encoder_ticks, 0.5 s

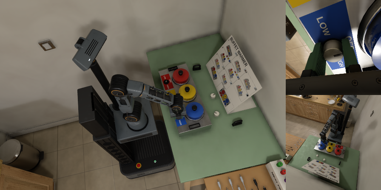R joints 19 -7 133 1 54 -102, 335 -93 950, 0 1 -100, 99 -13 0, 32. Torso joints 428. Base. Camera 221 -650 2240, -5 51 -86, 97 -20 -17
2264,1966,3565,2055,2660,888,32,428,0,0,2048

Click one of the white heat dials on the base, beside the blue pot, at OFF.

2265,1970,3562,2054,2666,888,46,428,0,0,2048
